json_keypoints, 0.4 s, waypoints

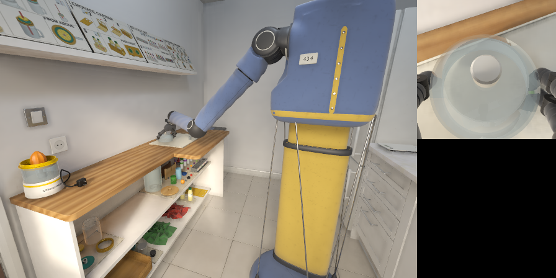R -173 -1203 895, -15 -60 -78, -97 25 -1, 132, tips 0 -80 177, 15 75 178, -15 75 178. Base. Camera 1051 50 1328, -81 -52 -26, -54 84 0
{"arm": {"points": [-155.1, -1130.2, 988.9, -99.4, -1222.0, 895.9, -246.4, -1183.5, 894.0], "thumb": [0.0, -79.6, 177.0], "index": [15.2, 74.6, 178.2], "middle": [-15.2, 75.1, 178.3]}, "base": [0.0, 0.0, 0.000]}

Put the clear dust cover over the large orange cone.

{"arm": {"points": [-121.5, -1123.1, 1039.3, -70.2, -1211.4, 946.3, -203.7, -1181.3, 944.7], "thumb": [0.0, -69.7, 179.2], "index": [15.2, 65.6, 179.4], "middle": [-15.2, 66.7, 179.5]}}
